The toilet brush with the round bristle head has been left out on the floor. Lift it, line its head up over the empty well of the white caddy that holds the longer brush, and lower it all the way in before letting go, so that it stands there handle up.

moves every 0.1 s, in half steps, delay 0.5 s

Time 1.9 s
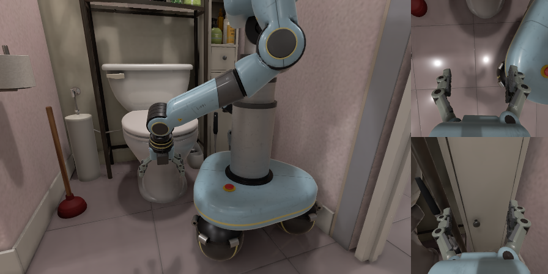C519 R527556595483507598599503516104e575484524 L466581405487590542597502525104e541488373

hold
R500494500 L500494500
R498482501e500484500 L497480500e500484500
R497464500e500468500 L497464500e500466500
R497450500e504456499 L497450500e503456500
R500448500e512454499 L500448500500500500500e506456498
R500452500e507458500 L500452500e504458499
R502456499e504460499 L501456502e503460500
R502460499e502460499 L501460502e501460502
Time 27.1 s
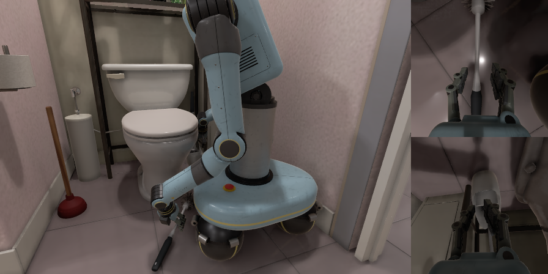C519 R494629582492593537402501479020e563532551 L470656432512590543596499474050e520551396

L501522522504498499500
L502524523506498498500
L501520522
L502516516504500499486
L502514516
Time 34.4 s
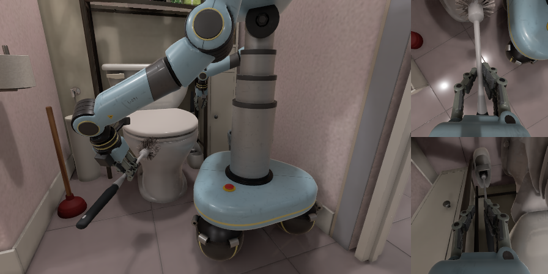C519 R493562582492593537402500478020e568475547 L444573393511587548597501475008e504482369

R500498500
hold
hold
R489492498500498500500 L498498501501504502500
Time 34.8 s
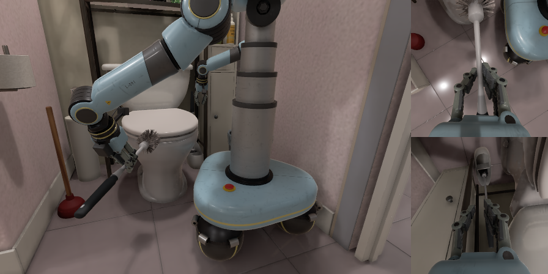C519 R494555582492593537402500478020e567466545 L444567393512587548597500475008e502471371

R474486494498496501500 L500498503501510504500
R452478488498490504500 L501498504503518508500
R437472484498486504500 L502498506504524509500
R426466479497480502500 L503498508503528510500
R418462475497474502540 L505498511504532512500
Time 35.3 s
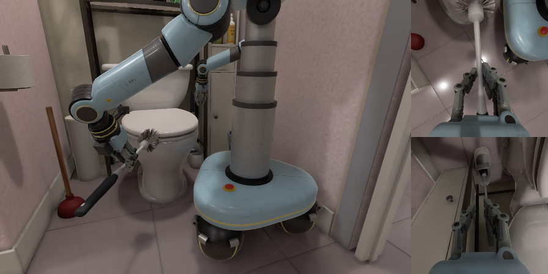C519 R494555582492593537402500478020e567466545 L444566393512587548597500475008e503471371

R422466467494472499540 L506496515505534514500
R432470460493470497540 L504496519507532513500
R445478458491470494540 L504496522507532510500
R456482456491470494538 L505496524508532511500
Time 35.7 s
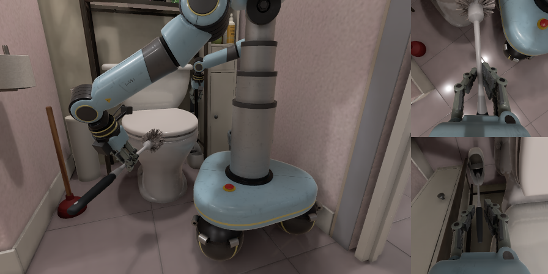C519 R483550579487593534404498470020e561468544 L445566394514587547592506461008e502471372

R460486455491470494500 L504496526508532511500
R463486452491470494500 L505496528510534510500
R465488451491470494500 L505494531511534512500
R467486450489470495500 L505494531511532512500
